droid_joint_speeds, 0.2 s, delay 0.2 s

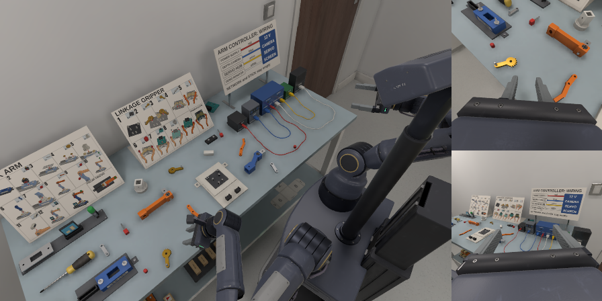R joints 15 -46 -64 122 42 76 62, 171 -421 298, 97 24 -7, 24 -97 7, 110. L joints 83 56 89 135 56 -75 88, 428 362 72, 61 32 -72, 47 -89 0, 38. Torso joints 499. Base. Camera 37 556 1007, 43 -49 -76, -80 -60 -6

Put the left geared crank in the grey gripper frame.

[0.01, 0.00, 0.01, 0.00, 0.00, 0.00, 0.01, 0.00, 0.65, 0.04, 0.25, -0.23, 0.11, 0.31, -0.50, 0.66, -0.003, 0.000, 0.000, 0.00]
